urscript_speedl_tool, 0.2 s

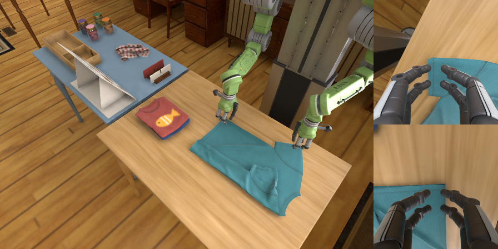R 163 926 786, 0 100 0, 70 0 71, 19, tips 18 -18 147, 18 17 146, -18 17 147, -18 -17 147. L 477 926 625, -1 100 0, -22 0 -98, 18, tips 18 17 147, 18 -17 146, -18 -18 147, -18 17 146. Base. Camera 972, -3 78 63, 100 4 0

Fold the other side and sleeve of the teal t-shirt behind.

speedl(in_tool([0.000, 0.000, 0.000, 0.00, 0.00, 0.00]), a=5) # right
rq_move(216) # right
set_thumb([0.000, 0.000, 0.000]) # right
set_index([0.000, 0.000, 0.000]) # right
set_middle([0.000, 0.000, 0.000]) # right
set_ring([0.000, 0.000, 0.000]) # right
speedl(in_tool([0.000, 0.003, 0.000, 0.00, 0.00, 0.00]), a=5) # left
rq_move(217) # left
set_thumb([0.000, 0.000, 0.000]) # left
set_index([0.000, 0.000, 0.000]) # left
set_middle([0.000, 0.000, 0.000]) # left
set_ring([0.000, 0.000, 0.000]) # left
set_base([0.000, 0.000, 0.00])
